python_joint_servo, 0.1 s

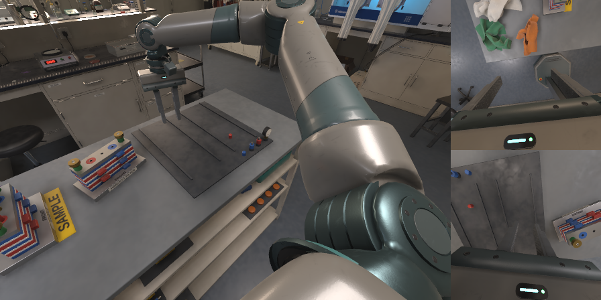R joints 114 42 -116 85 109 -82 55, 674 -322 187, 0 0 -100, 29 96 0, 39. L joints 136 68 -94 120 -54 113 -121, 385 378 380, -1 -1 -100, 0 -100 1, 128. Torso joints 699. Base. Head -43 42. Camera 116 -56 570, 54 -51 -68, -69 -73 0
right.servo_j([1.996, 0.732, -2.030, 1.485, 1.895, -1.433, 0.957])
right.gripper.move(0.039)
left.servo_j([2.367, 1.187, -1.635, 2.097, -0.934, 1.977, -2.104])
left.gripper.move(0.128)
torso.move(0.699)
base.move(0.000, 0.000, 0.000)
head.move(-0.756, 0.739)

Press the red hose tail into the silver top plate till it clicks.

right.servo_j([2.010, 0.895, -2.027, 1.602, 1.833, -1.462, 0.628])
left.servo_j([2.367, 1.187, -1.636, 2.098, -0.935, 1.977, -2.103])
head.move(-0.754, 0.739)
